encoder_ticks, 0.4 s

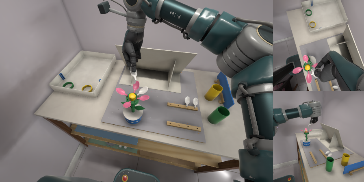R joints 103 7 -85 72 -68 101 -147, 458 102 294, -63 -30 -72, 53 51 -68, 0, tips 15 36 124, 17 52 125, 6 45 63, -10 43 56, -22 42 50. Torso joints 664. Base. Camera 128 16 579, 62 13 -78, 21 -98 0
3220,2126,1086,2872,1270,3195,379,0,15,36,124,17,52,125,6,45,63,-10,43,56,-22,42,50,664,0,0,2048

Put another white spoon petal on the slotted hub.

3159,2097,1061,2883,1235,3145,365,0,18,48,120,18,43,122,6,45,62,-10,42,56,-22,42,50,664,0,0,2048
